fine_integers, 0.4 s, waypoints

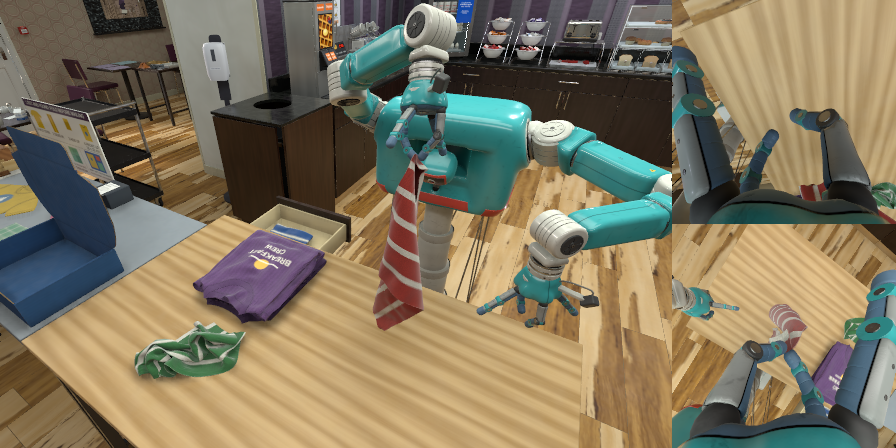R 510 63 1335, 39 15 -91, -15 -96 -23, 1, tips 0 -5 122, 96 0 108, 0 9 122, -96 0 109. L 462 319 1002, -1 0 -100, 88 48 0, 22, tips 0 18 123, 96 0 109, 0 -18 123, -97 0 108. Base. Camera 1112 249 1590, -71 -44 -55, -51 86 -2
50970,6282,133485,-28777,2893,-5708,73,0,-499,12181,9607,0,10834,0,913,12227,-9617,0,10863,46192,31852,100178,-16000,-26975,26,2215,0,1785,12335,9605,0,10867,0,-1771,12268,-9669,0,10816,0,0,0

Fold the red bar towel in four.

51380,6607,133489,-29401,-1137,-6068,0,0,32,11877,9589,0,10856,0,13,11773,-9628,0,10888,46191,32181,100261,-15332,-27346,46,2201,0,1726,12268,9603,0,10869,0,-1803,12281,-9670,0,10835,4,-1,-6
